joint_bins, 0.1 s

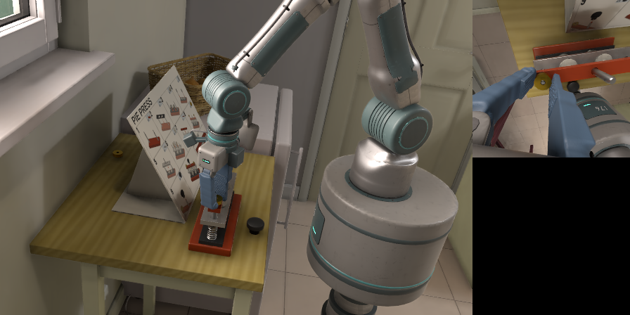R joints -30 22 119 -6 43 -122, 422 207 144, -3 -9 -100, -40 -91 10, 28. Torso joints 170. Base. Camera 348 1070 710, 5 -88 -47, -99 -11 11

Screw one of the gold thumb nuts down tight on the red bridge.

129 128 129 134 128 168 55 128 128 128 128
